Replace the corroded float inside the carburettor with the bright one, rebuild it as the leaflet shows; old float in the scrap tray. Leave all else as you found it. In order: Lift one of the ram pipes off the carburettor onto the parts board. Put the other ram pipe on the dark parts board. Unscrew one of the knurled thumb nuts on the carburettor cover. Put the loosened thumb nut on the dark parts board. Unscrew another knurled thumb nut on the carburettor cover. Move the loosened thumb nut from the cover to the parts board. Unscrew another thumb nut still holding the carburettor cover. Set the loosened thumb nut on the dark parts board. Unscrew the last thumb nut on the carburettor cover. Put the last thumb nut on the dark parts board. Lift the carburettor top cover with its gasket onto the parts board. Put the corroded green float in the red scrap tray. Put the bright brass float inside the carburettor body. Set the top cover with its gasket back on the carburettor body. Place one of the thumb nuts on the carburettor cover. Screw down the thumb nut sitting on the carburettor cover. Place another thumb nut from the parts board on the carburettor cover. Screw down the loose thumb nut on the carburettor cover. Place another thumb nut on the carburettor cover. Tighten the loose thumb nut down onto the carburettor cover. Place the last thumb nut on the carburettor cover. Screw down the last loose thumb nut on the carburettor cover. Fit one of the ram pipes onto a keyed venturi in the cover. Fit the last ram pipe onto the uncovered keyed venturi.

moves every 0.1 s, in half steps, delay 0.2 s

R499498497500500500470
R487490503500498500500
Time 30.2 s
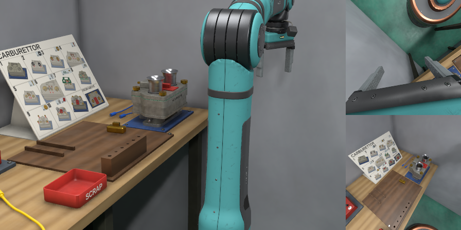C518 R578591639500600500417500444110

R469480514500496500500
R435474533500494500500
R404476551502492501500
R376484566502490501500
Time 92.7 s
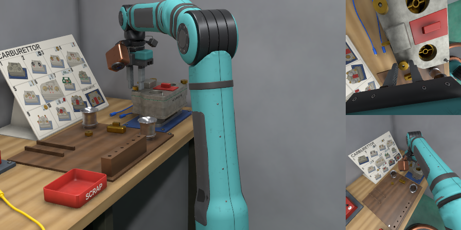C518 R469609663501600500582500443030

R500498496502636501500
R500498496501636503500
R501496498501636503500
R501496498502636501500
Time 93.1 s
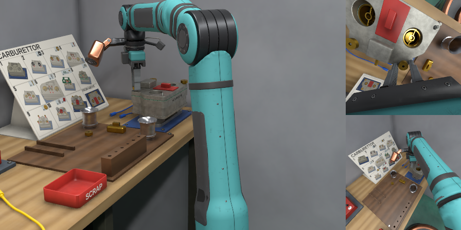C518 R469609663501600500515500401030

R501498498500636500500
R499498497500636500500
R499498497500636500500
R499496497503636499500
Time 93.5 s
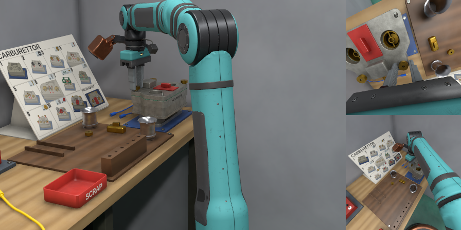C518 R469609663500600500440500420030

R499498497501636498500
R501498498501638498500
R501498498500638500500
R501498498500636500500
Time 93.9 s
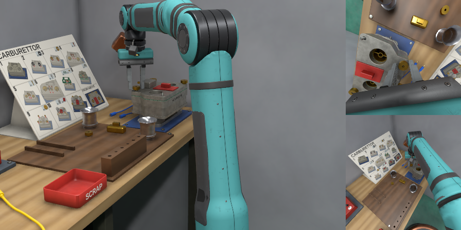C518 R469609663500600500401500488030

R499496497501636498500
R499496497501636498500
R499498497501636498500
R501498498500636500500
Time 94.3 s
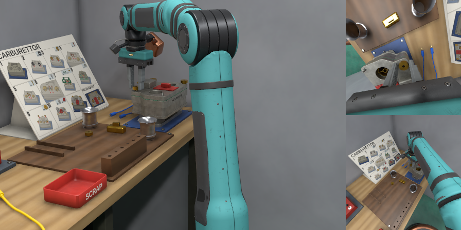C518 R469609663500600500423500564030

R501498498500636500500
R501498498500636500500
R499498497500636500500
R499498497500616500500
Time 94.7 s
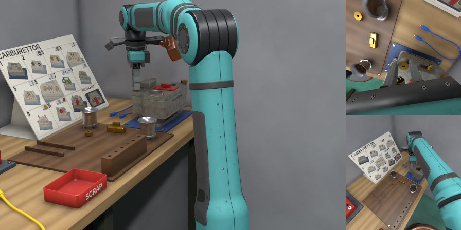C518 R469609663500600500492500600030

R501498498500574500500
R501498498498534499500
hold
hold
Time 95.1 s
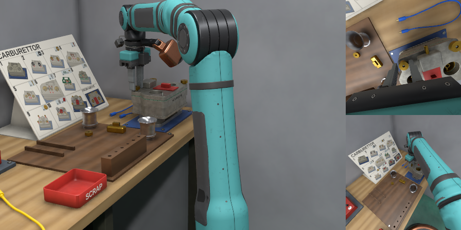C518 R469609663500600501558499582030

hold
R499496497500454500470
R501496498500410500500
R499496497500374500500
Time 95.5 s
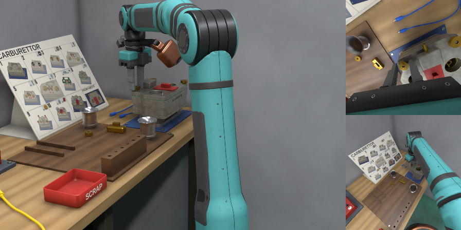C518 R469609663500600500561500579030

R499496497500364500500
R499496497500364500500
R499496497500362500500
R499496497500364500500
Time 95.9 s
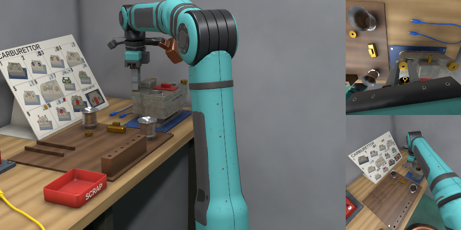C518 R469609663501600500506500600022

R500496496500364500500
R500496496500364500500
R500496496500364500500
R500496496500362500500
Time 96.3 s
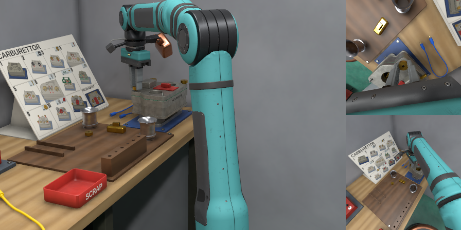C518 R469609664500600500432500573022

R500496496500364500500
R500496496498364499500
R500496496498364499500
R500496496498362499500
